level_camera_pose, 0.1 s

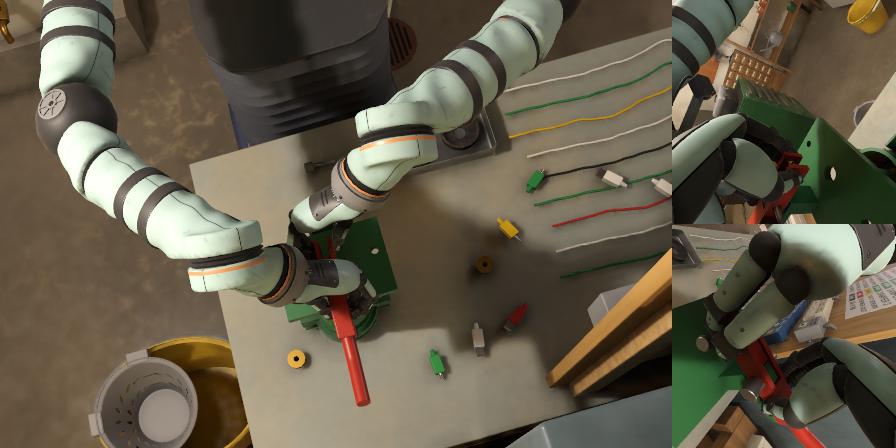R -82 959 216, 5 95 -30, 97 3 25, 14, tips 14 24 104, 21 51 105, 5 51 105. L -102 954 288, 4 95 -30, 97 3 23, 11, tips 13 -30 103, 21 -53 106, 5 -54 105. Base. Camera 1303, -9 94 32, 100 9 0
R479740304505595470597503525014t500500500i500500500m500500500 L475738322504595470597503523011t500500500i500500500m500500500 B500500500

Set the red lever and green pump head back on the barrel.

R479740304502595469597506524000t508548463i494472485m499476486 L474738323502595469597506523000t509456466i493531482m499527482
